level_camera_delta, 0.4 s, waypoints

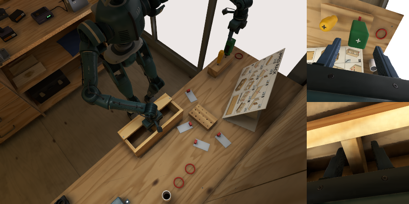R -86 1091 444, -1 100 -1, -75 -1 -67, 50. L 402 883 923, 0 100 0, 71 0 71, 64. Base. Camera 1147, -7 87 49, 100 8 0

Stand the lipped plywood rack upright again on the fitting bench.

R501499500500500500450 L500500500500500500500 B500500500
